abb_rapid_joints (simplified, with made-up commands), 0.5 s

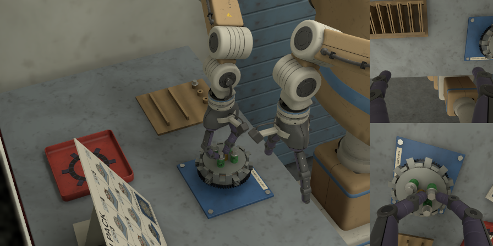R joints 105 -1 -108 86 -73 15 166, 382 -60 125, 0 0 -100, 98 20 0, 13, tips 0 -15 146, 0 14 146. L joints 130 21 -110 112 -71 32 -90, 347 172 249, 0 0 -100, 0 -100 0, 126, tips 0 75 146, 0 -74 147. Torso joints 501. Base. Camera 859 921 1128, -28 -71 -64, -92 39 -3
T_ROB_R: MoveAbsJ [105.5,-1.1,-107.6,86.1,-73.0,15.4,165.8], v10, fine, tool0;
T_ROB_R: g_MoveTo 12.9;
T_ROB_R: Set_thumb [0.0,-15.1,145.6];
T_ROB_R: Set_index [0.0,14.4,145.6];
T_ROB_L: MoveAbsJ [130.5,20.8,-109.9,112.4,-71.3,31.7,-89.6], v10, fine, tool0;
T_ROB_L: g_MoveTo 126.1;
T_ROB_L: Set_thumb [0.0,74.6,146.0];
T_ROB_L: Set_index [0.0,-74.1,146.5];
Set_torso [501.0];
Set_base [0.0,0.0,0.0];

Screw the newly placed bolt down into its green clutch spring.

T_ROB_R: MoveAbsJ [110.1,-2.7,-114.3,87.7,-65.6,19.9,124.4], v60, fine, tool0;
T_ROB_R: g_MoveTo 18.2;
T_ROB_R: Set_thumb [0.0,-17.7,145.6];
T_ROB_R: Set_index [0.0,17.0,146.1];
T_ROB_L: MoveAbsJ [130.5,20.9,-109.8,112.4,-71.4,31.8,-89.6], v10, fine, tool0;
